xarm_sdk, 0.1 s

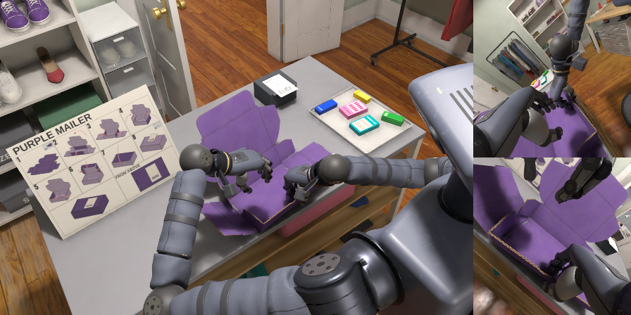R 456 8 41, 0 0 -100, 98 20 0, 18, tips 14 26 124, 21 59 125, 5 59 123, -13 59 121, -28 63 110. L 471 124 169, 1 -21 -98, -3 98 -21, 38, tips 15 -21 124, 21 -73 126, 4 -74 126, -13 -74 122, -27 -76 110. Base. Camera -120 448 988, 62 -29 -73, -50 -86 -8
right.set_servo_cartesian([456.4, 7.6, 40.8, 180.0, 0.2, 101.7])
right.set_gripper_position(156)
right.move_thumb(14.2, 26.3, 124.4)
right.move_index(21.2, 59.4, 125.2)
right.move_middle(4.6, 58.5, 123.2)
right.move_ring(-12.9, 59.3, 121.5)
right.move_little(-27.9, 62.8, 109.9)
left.set_servo_cartesian([470.9, 123.7, 168.8, -167.9, 0.3, -178.1])
left.set_gripper_position(337)
left.move_thumb(14.8, -20.7, 124.3)
left.move_index(20.8, -73.4, 125.8)
left.move_middle(4.2, -74.0, 125.6)
left.move_ring(-12.6, -74.4, 121.9)
left.move_little(-27.4, -76.2, 109.5)
base.move(0.0, 0.0, 0.0)

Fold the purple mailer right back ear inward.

right.set_servo_cartesian([456.6, 7.7, 40.7, 180.0, 0.2, 101.7])
right.set_gripper_position(320)
right.move_thumb(14.9, 20.1, 124.1)
right.move_index(21.2, 72.4, 125.2)
right.move_middle(4.6, 71.2, 124.8)
right.move_ring(-12.6, 71.0, 121.8)
right.move_little(-27.7, 74.3, 109.6)
left.set_servo_cartesian([471.0, 123.7, 168.4, -167.9, 0.3, -178.1])
left.set_gripper_position(345)
left.move_thumb(14.8, -19.5, 124.5)
left.move_index(20.8, -73.7, 126.0)
left.move_middle(4.2, -74.0, 125.7)
left.move_ring(-12.7, -74.2, 121.9)
left.move_little(-27.3, -76.1, 109.5)
